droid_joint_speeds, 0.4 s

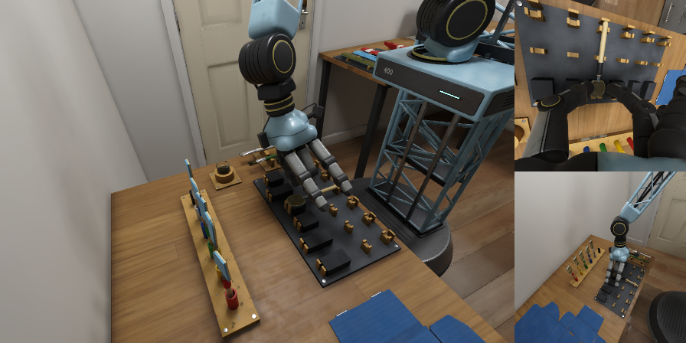R joints 25 45 42 115 -18 38 -72, 601 151 82, -17 27 -95, -8 95 29, 21, tips 0 -23 176, 30 125 157, 0 21 178, -30 121 160. Torso joints 491. Camera 861 540 495, -28 -72 -64, -92 40 -4

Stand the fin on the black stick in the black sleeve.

[-0.10, 0.18, -0.05, -0.14, 0.10, 0.36, 0.10, 0.86, 0.000, 0.000, 0.000, 0.000, 0.000, 0.000, 0.000, 0.000, 0.000, 0.000, 0.000, 0.000, 0.002]
